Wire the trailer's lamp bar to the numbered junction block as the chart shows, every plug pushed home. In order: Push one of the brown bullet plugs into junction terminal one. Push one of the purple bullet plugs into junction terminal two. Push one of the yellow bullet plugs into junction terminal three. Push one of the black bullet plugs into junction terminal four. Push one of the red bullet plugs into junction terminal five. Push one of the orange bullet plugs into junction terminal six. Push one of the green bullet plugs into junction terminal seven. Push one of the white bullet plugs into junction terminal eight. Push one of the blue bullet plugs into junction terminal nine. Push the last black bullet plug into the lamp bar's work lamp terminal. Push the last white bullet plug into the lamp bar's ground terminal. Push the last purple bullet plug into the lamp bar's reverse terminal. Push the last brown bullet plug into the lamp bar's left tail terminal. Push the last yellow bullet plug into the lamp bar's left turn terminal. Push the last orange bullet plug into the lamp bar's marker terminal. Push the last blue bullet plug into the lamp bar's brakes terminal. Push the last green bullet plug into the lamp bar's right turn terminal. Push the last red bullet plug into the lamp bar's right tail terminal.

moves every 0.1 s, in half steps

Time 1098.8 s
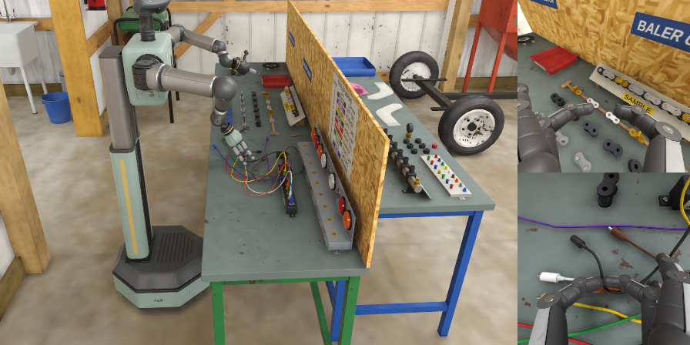C529 R486755754555583508515499401000t500490628i523584642m500506631r477583643e466650688 L497705913570547554562500421025t500523629i523398629m500480631r477397629e386650923

Rt500487501i500515491m500516500r500518488
R500498498t500490501i500510493m500512501r500513490
Rt500495500i500506495m500505500
Ri500503497m500501500r500504496
Rr500503497
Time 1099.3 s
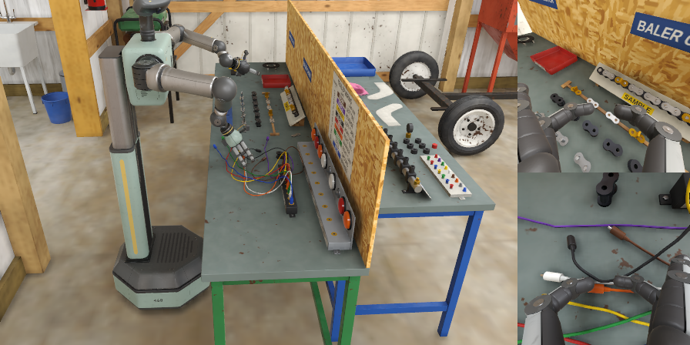C529 R486755754555583508514500401025t500478628i523598633m500521630r477600631e466650688 L497705913570547554562500421025t500523629i523398629m500480631r477397629e386649923

Rr500503497
hold
hold
hold
hold
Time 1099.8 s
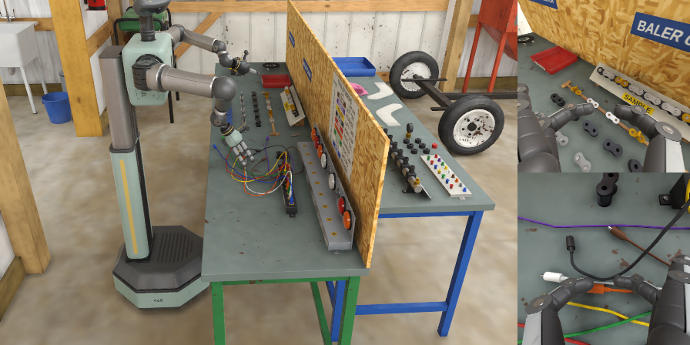C529 R486755754555583508514500401026t500477629i523599632m500521630r477600631e466650688 L497705913570547554562500421025t500523629i523398629m500480631r477397629e386649923

hold
hold
R498496499
R498476499
R498454499
R498440499
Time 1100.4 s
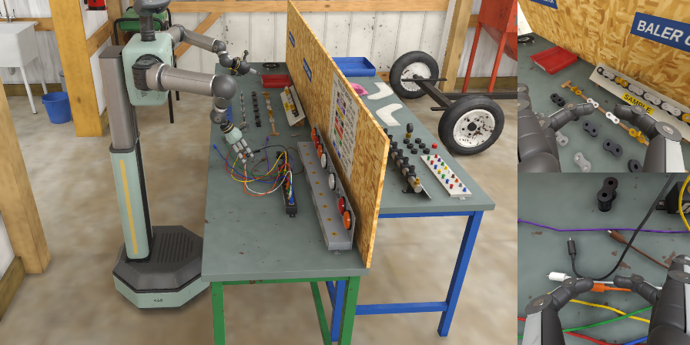C529 R486750753555583508514500401026t500477629i523599632m500521630r477600631e466647687 L498705913570547554562500421025t500523629i523398629m500480631r477397629e386649923

R498438499
R500442500
R500456498
R498476499
hold
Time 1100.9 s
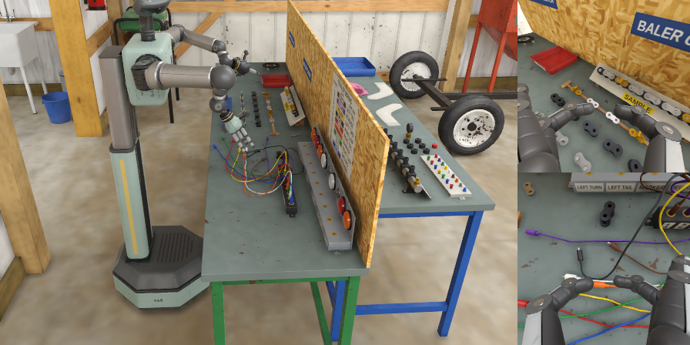C529 R486737754555583508515500401026t500477629i523599632m500521630r477600631e465638687 L497705913570547554562500421025t500523629i523398629m500480631r477397629e386650923

hold
R500476498
R498450499
R498434499e491450498
R498434499e488448495
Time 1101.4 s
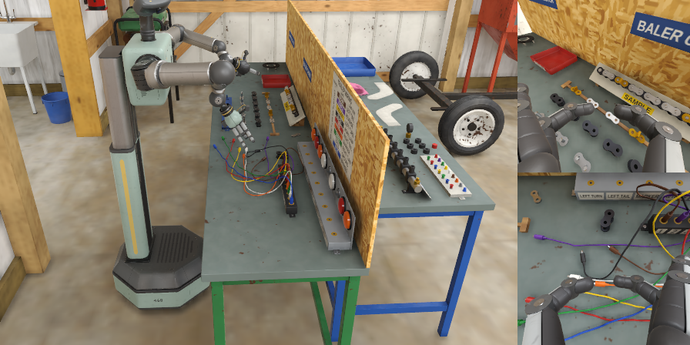C529 R486729753555583508515500401026t500477629i523599632m500521630r477600631e464631687 L497705913570547554562500421025t500523629i523398629m500480631r477397629e386649923

R498440499e487452497
R498454499
R500474498
hold
hold
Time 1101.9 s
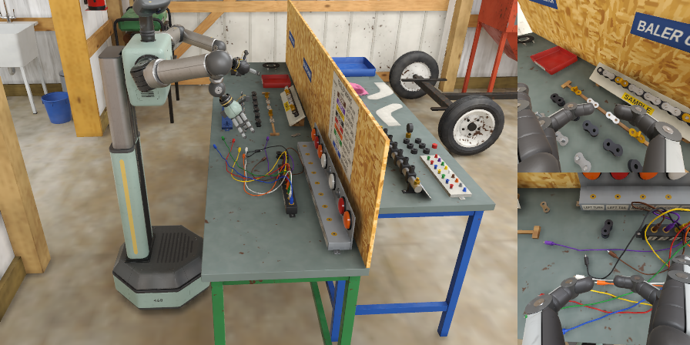C529 R486719754555583508515500401026t500477629i523599632m500521630r477600631e462624686 L497705913570547554562500421025t500523629i523398629m500480631r477397629e386650923

hold
hold
R498498499502502500500
R498500499504506501500
R498500500506510501500
R500500502509514502500
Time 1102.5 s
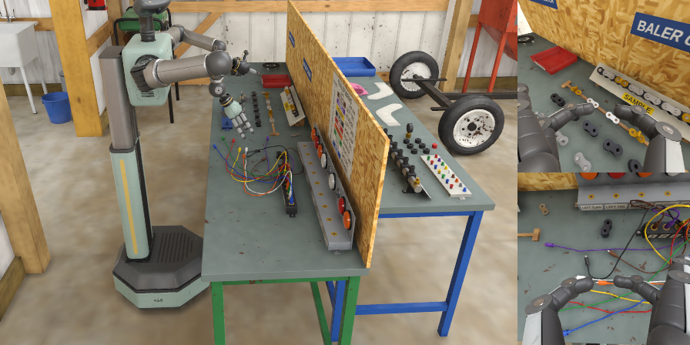C529 R486719754555583508510502401026t500477629i523599632m500521630r477600631e462624686 L497705913570547554562500421025t500523629i523398629m500480631r477397629e386650923

R502500501513518503500
R502500501515522503500e500498502
R502500501519528502500
R503500505521532503500e502496510
R503500505524536505500
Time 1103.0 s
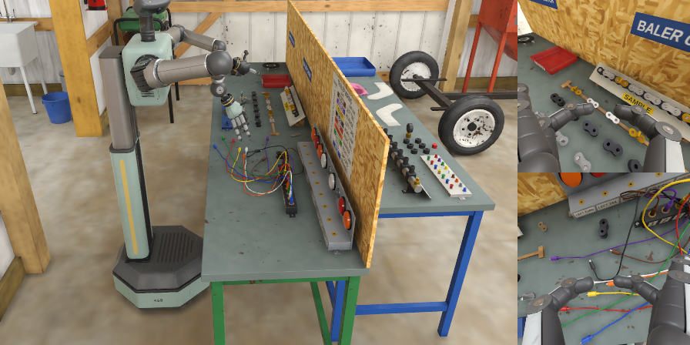C529 R487720755554584508487517402026t500477629i523599632m500521630r477600631e462624687 L497705913570547554562500421025t500523629i523398629m500480631r477397629e386650923

R504500507528540506500e501498506
R504500507530544505500e502498508
R506500507530548505500e504500509
R506502507532550507500e502500510
R506502509534552506500e502498508
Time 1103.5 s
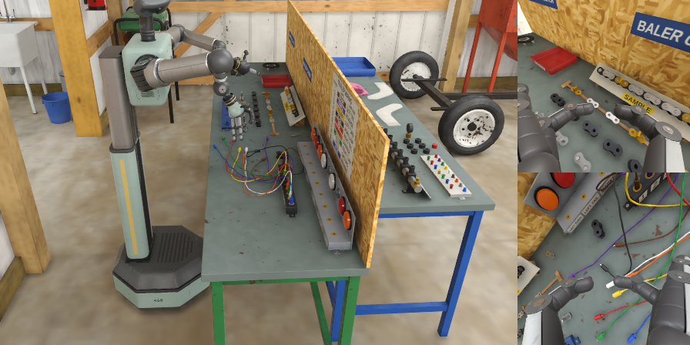C529 R489720758553585508447540425026t500477629i523599632m500521630r477600631e463623689 L497705913570547554562500421025t500523629i523398629m500480631r477397629e386650923

R507500511536556506500e504500509
R507500511536558506500e505502511
R509500510537560508500e504502509
R509500510537560508500e503498512
R507500511538560505500e503498512
